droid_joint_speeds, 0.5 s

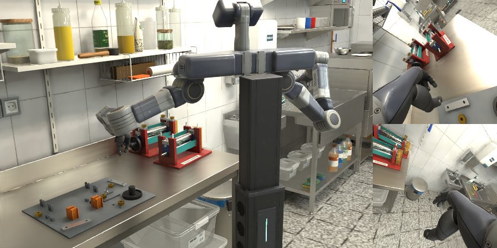R joints 99 52 -31 115 73 -115 -14, 282 -461 362, 0 0 -100, 100 1 0, 70, tips 15 4 124, 24 89 126, 6 89 125, -10 41 65, -22 39 59. L joints 100 74 -101 91 106 -54 -70, 400 428 171, 13 9 -99, -67 74 -2, 14, tips 15 -26 124, 15 -67 125, 7 -43 75, -10 -40 66, -21 -39 59. Torso joints 785. Base. Camera -1357 740 768, 91 -33 -26, -35 -94 -3

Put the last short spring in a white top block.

[0.00, 0.00, 0.00, 0.00, 0.00, 0.00, 0.00, 0.27, 0.000, 0.000, 0.000, 0.000, 0.000, 0.000, 0.000, 0.000, 0.000, 0.000, 0.000, 0.000, 0.000, 0.000, 0.000, 0.01, -0.18, 0.06, -0.79, 0.25, -0.64, -1.38, 0.85, 0.000, 0.000, 0.000, 0.000, 0.000, 0.000, 0.000, 0.000, 0.000, 0.000, 0.000, 0.000, 0.000, 0.000, 0.000, 0.001, 0.000, 0.000, 0.000]
